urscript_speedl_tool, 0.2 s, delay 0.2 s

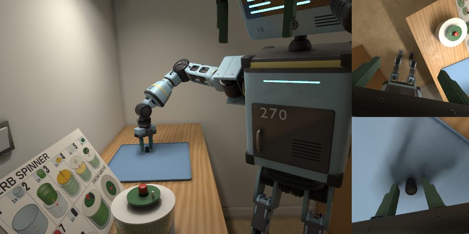R -181 463 1142, 1 100 0, 75 0 67, 44. L 144 -37 444, -1 100 -1, -75 0 66, 110. Base. Camera 493, -1 25 97, 100 5 0

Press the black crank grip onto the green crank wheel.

speedl(in_tool([0.002, 0.001, 0.002, 0.00, 0.00, 0.00]), a=5) # right
rq_move(154) # right
speedl(in_tool([0.000, 0.000, 0.000, 0.00, 0.00, 0.00]), a=5) # left
rq_move(0) # left
set_base([0.000, 0.000, 0.00])
